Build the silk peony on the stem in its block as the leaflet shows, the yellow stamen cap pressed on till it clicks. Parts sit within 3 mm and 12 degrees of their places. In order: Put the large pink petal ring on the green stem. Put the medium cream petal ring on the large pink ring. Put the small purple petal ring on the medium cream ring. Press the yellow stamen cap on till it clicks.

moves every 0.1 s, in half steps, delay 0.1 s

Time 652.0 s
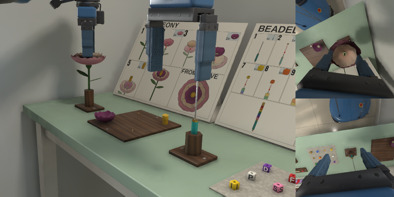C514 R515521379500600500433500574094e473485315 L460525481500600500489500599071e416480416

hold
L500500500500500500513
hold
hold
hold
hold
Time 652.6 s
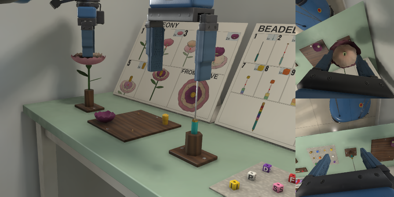C514 R515521379500600500433500574094e473485315 L460525481500600500489500599071e416480416

hold
L500490496
L503474490
L511466473500500500483
L523466448
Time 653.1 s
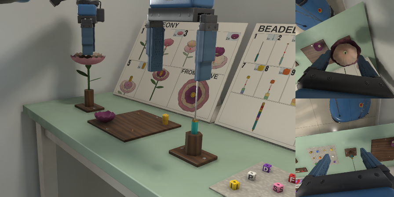C514 R515521379500600500433500574094e473485315 L461523480500600500489500599084e416480416

L534478427
L539498412
L540524410
L537552419
L531574433
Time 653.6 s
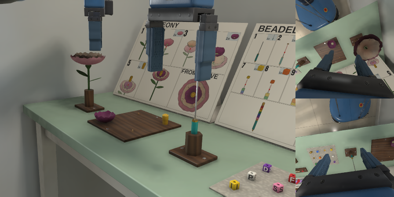C514 R515521379500600500433500574094e473485315 L470520460500600501489499599067e414483406

L524588446
L518594458
L513598467
L510588479
L505570488
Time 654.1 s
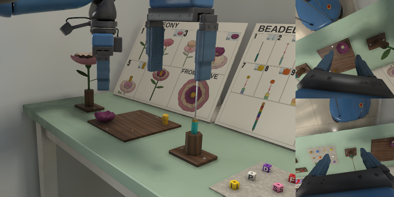C514 R515521379500600500433500574094e473485315 L476544446500600500489500599067e411484400

L500546496
hold
L500502500
hold
hold
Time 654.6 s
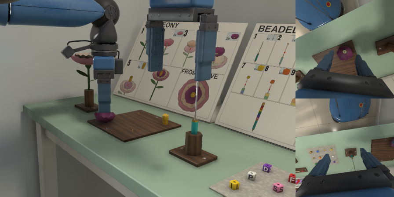C514 R515521379500600500433500574094e473485315 L477555445500600500489500599067e411484400

L500514500
L500526500
L500524500
L500516500
L500508500
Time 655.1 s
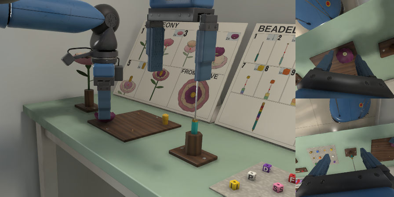C514 R515521379500600500433500574094e473485315 L477559444500600500489500599067e412484400

hold
hold
L500500500500500500481
hold
hold
L500500500
hold
L500500500
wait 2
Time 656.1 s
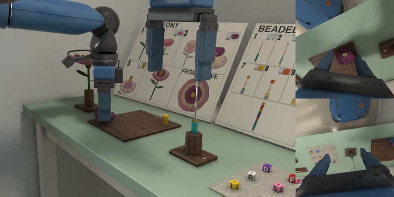C514 R515521379500600500433500574094e473485315 L477560445500600500489500599067e412484400

hold
hold
L500500500500500500490
hold
L500500500500500500504
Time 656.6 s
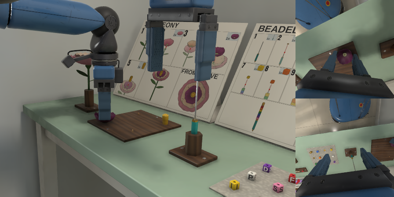C514 R515521379500600500433500574094e473485315 L477560445500600500489500599048e412484400

hold
hold
hold
hold
hold
hold
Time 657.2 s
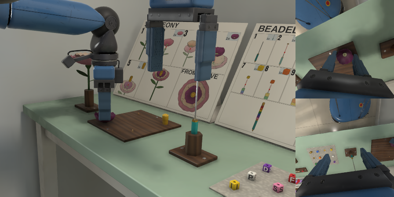C514 R515521379500600500433500574094e473485315 L477560445500600500489500599050e412484400

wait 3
L498476502
L498448504
L495426514
L490414521
L485408531
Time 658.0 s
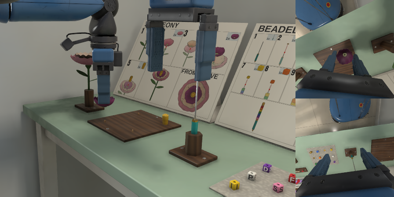C514 R515521379500600500433500574094e473485315 L476550446500600500489500599050e411484400

L482408538
L479412546
L476418554
L471428563
L466442573
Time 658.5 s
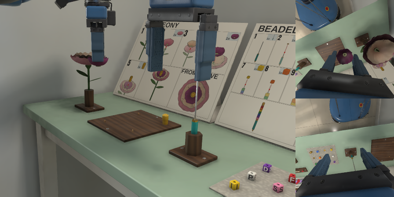C514 R515521379500600500433500574094e473485315 L470524459501600500489500599050e413483404

L461464580
L461484580
L467500567
L477508548
L487506525
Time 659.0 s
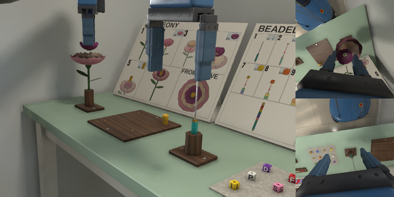C514 R515521379500600500433500574094e473485315 L461518479500600500489501599050e416480415

hold
L500500500
hold
L500502498
L498510498
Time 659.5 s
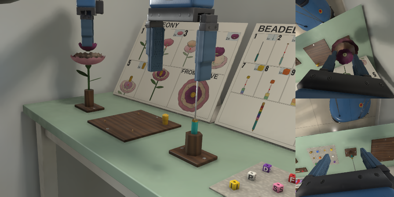C514 R515521379500600500433500574094e473485315 L460518481500600500489500599050e416480417

L498518498
L500518500
L504514500
L502510500
L500510500
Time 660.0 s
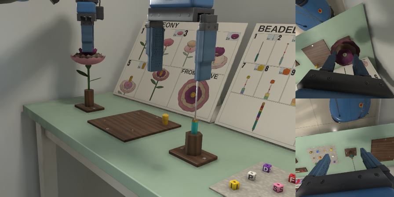C514 R515521379500600500433500574094e473485315 L460523481500600500489500599050e416480416

L500508500
L500504500
L500502500
hold
hold
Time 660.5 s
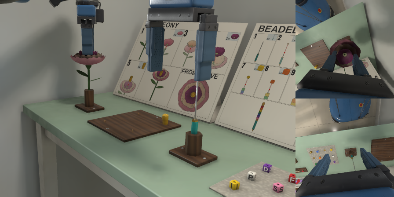C514 R515521379500600500433500574094e473485315 L460524481500600500489500599050e415480416

L500500500500500500510
hold
hold
hold
L500496498
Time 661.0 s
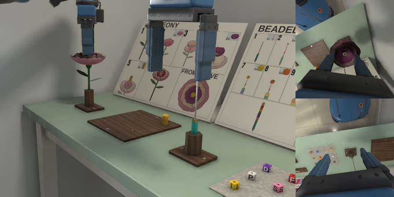C514 R515521379500600500433500574094e473485315 L460524481500600500489500599060e416480416

L504486496
L513476491500500500472
L539478476
L563490458
L580506448
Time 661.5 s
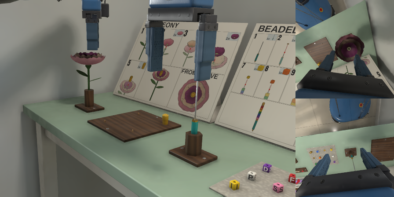C514 R515521379500600500433500574094e473485315 L466520477500600500489500599054e417480416

L588518443
L589528441
L588538445
L584546446
L580552446
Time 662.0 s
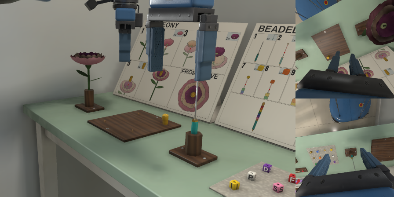C514 R515521379500600500433500574094e473485315 L490528461500600500489500599032e426478413

L578558450
L575564452
L571570455
L562572460
L545564471
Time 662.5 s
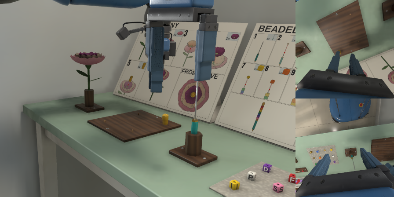C514 R515521379500600500433500574094e473485315 L509543449499600500489500599032e439473412

L528550483
L513528493
L502508498
hold
hold
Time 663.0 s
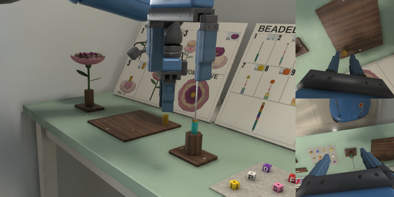C514 R515521379500600500433500574094e473485315 L516554444500600500489500599032e448468413

L500516500
L500530500
L498528500
L500518500
L500508500
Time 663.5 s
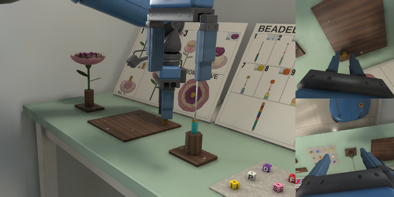C514 R515521379500600500433500574094e473485315 L516560444500600500490500599032e450466414

hold
hold
L498500500500500500468
hold
L500500500
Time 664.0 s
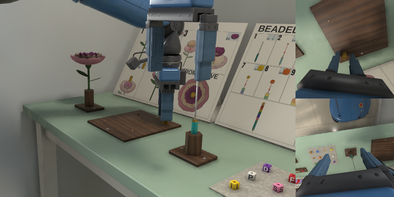C514 R515521379500600500433500574094e473485315 L515560444500600500490500599032e451465415

hold
hold
hold
L498486502
L496460504
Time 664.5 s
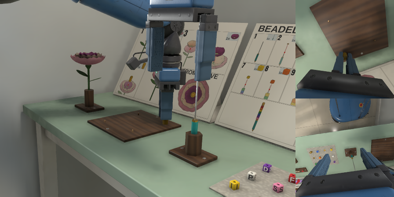C514 R515521379500600500433500574094e473485315 L516560444500600500490500599014e451465415

L481438512
L459424524
L442420536
L433422543
L429428545
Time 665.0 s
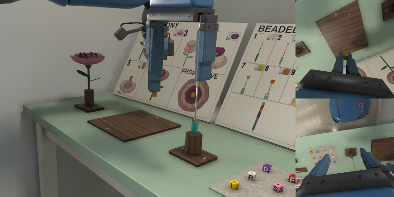C514 R515521379500600500433500574094e473485315 L506541451501600500489500599014e437474412

L427432547
L424436550
L422440552
L418446554
L414452555
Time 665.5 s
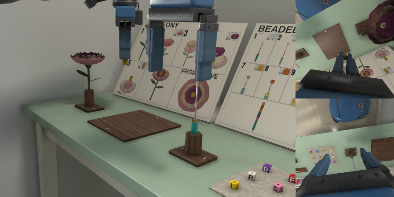C514 R515521379500600500433500574094e473485315 L488525463501600500489500599014e426478413

L412462555
L412474557
L420490552
L438506540
L461510524
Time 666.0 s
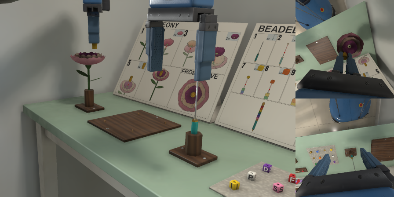C514 R515521379500600500433500574094e473485315 L465516478501600500489500599014e418480416

L483506510
hold
hold
L500508500
L500516500
